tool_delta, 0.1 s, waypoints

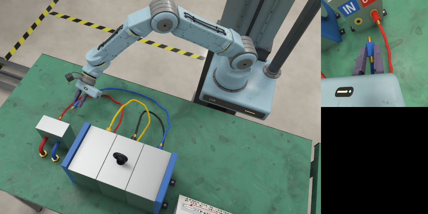R -285 989 618, -45 55 -70, -83 2 55, 17. Base. Camera 1069, 5 85 52, 100 -6 0

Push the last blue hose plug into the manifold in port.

R506487536516500490483 B500500501
